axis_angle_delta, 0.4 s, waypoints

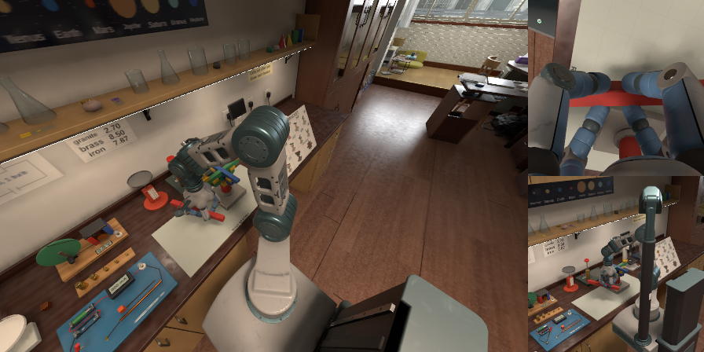R 431 -23 162, 1 0 -100, 93 -37 1, 25, tips 0 -21 156, 22 0 156, 0 23 157, -23 0 157. Base. Camera -6 104 776, 47 -51 -72, -74 -68 0

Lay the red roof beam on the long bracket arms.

position: 2.5 -5.0 7.4; rotation: -0.01 0.02 1.00 25.4; gripper: 1.0; thumb: 0.0 2.5 -1.5; index: -3.6 0.0 -2.5; middle: 0.0 -3.9 -2.7; ring: 3.9 0.0 -2.6
base: 0.0 0.0 0.0
